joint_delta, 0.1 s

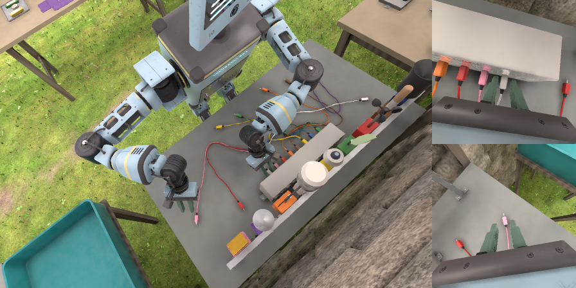R joints 115 87 -91 127 60 -84 82, 443 -468 138, 38 -31 -87, -63 -78 0, 26. L joints 108 -7 -98 82 52 -84 94, 520 -118 53, 50 1 -86, 1 -100 0, 25. Torso joints 414. Base. Camera 680 -348 972, -40 14 -90, 61 78 -16

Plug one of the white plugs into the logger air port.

L500500499500499499502504 B500500500
